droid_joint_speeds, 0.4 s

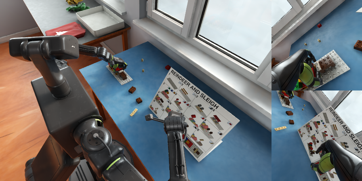R joints 82 82 -82 134 76 -55 21, 381 -242 146, 1 -1 -100, 82 57 0, 22, tips 15 21 124, 15 72 125, 6 43 74, -10 40 66, -21 39 60. L joints 49 81 -67 117 51 -47 48, 441 349 43, 0 -5 -100, -100 3 0, 22, tips 16 -21 107, 17 -72 108, 7 -44 68, -10 -42 60, -21 -39 54. Torso joints 328. Base. Camera 32 -482 875, 36 55 -75, 82 -57 -2

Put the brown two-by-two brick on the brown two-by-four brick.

[0.00, 0.00, 0.00, 0.00, 0.00, 0.00, 0.00, 0.77, 0.000, 0.000, 0.000, 0.000, 0.000, 0.000, 0.000, 0.000, 0.000, 0.000, 0.000, 0.000, 0.000, 0.000, 0.000, 0.09, 0.05, 0.08, 0.06, 0.15, -0.12, -0.08, 0.77, 0.000, 0.000, 0.000, 0.000, 0.000, 0.000, 0.000, 0.002, 0.011, 0.000, 0.005, 0.008, -0.001, 0.001, 0.003, 0.000, 0.000, 0.000, 0.000]
